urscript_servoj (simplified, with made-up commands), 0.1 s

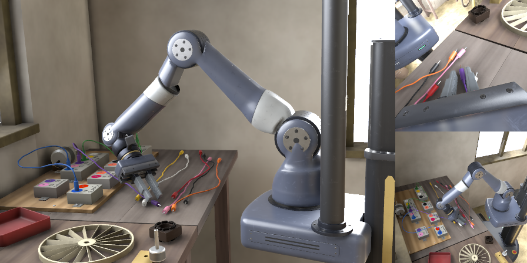R joints -9 57 74 25 96 24, 417 149 26, -72 32 -61, 41 91 -1, 21. Torso joints 428. Base. Camera -314 1203 458, 48 -86 -20, -88 -48 -4
servoj([-0.1490, 0.9954, 1.2904, 0.4389, 1.6741, 0.4237])
rq_move(207)
set_torso([0.428])
set_base([0.000, 0.000, 0.0000])

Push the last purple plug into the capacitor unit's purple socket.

servoj([-0.1511, 1.0068, 1.2975, 0.4401, 1.6559, 0.4173])
set_base([0.000, 0.000, 0.0002])
